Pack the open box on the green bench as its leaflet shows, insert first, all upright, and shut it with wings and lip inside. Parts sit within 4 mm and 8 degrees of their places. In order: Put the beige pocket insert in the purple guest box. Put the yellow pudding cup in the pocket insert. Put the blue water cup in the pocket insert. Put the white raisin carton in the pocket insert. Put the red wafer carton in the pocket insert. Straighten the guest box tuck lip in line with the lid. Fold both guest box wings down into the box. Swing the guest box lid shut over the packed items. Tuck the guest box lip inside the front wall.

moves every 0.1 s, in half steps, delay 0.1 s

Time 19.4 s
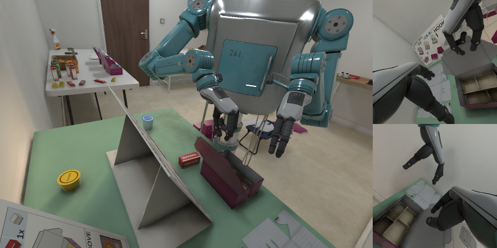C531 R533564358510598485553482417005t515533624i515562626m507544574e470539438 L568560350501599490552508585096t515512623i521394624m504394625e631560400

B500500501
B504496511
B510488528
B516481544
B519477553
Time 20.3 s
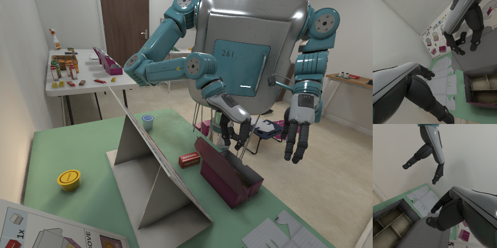C531 R538564347513598488568482428005t515533624i515562626m507544574e461539414 L574560346503599490535508593096t515512623i521394624m504394625e627560407

hold
hold
hold
hold
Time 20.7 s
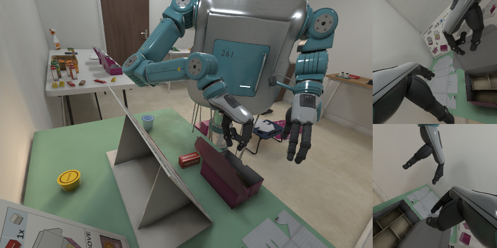C531 R539564347513598488568482429005t515533624i515562626m507544574e461539413 L575560346503599490533508594096t515512623i521394624m504394625e626560408

hold
hold
hold
hold
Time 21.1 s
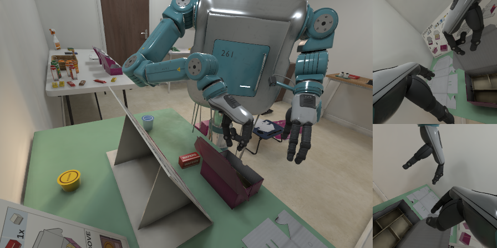C531 R539564347513598488568482429005t515533624i515562626m507544574e461539413 L575560346503599490534508594096t515512623i521394624m504394625e626560408

R479488498t500494500i500506500
R457474496500502502500t500488500i500511500
R431458492501502504500t500484500i500516500
R417448491501502504500t500482500i500517500
